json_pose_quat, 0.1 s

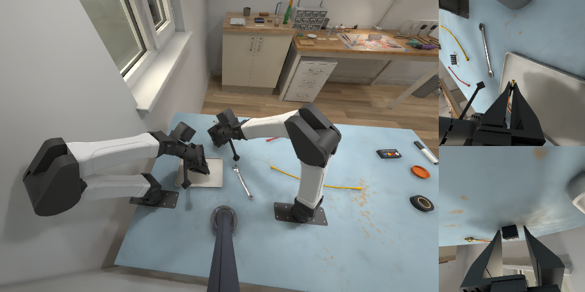R 372 61 14, 43 54 -73, -77 64 1, 45. L 171 88 57, 8 -63 -77, -7 77 -63, 9. Camera -88 8 635, 57 6 -82, 10 -99 0
{"right": {"position": [0.372, 0.061, 0.014], "rotation": [0.332, -0.394, 0.841, 0.163], "gripper": 0.045}, "left": {"position": [0.171, 0.088, 0.057], "rotation": [0.027, -0.046, 0.940, -0.336], "gripper": 0.009}}

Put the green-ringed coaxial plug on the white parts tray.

{"right": {"position": [0.366, 0.055, 0.032], "rotation": [0.334, -0.394, 0.841, 0.163]}, "left": {"position": [0.170, 0.089, 0.047], "gripper": 0.000}}
